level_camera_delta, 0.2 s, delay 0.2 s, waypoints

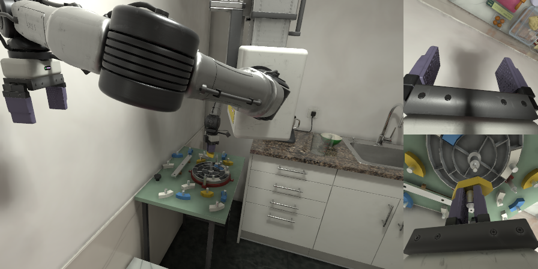R 87 575 1238, 0 100 0, 40 0 -92, 13. L -327 145 466, 0 100 0, -3 0 -100, 94. Base. Camera 1572, 2 36 93, 100 -6 0

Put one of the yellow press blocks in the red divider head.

R480570475500506500487 L501499499 B499500500
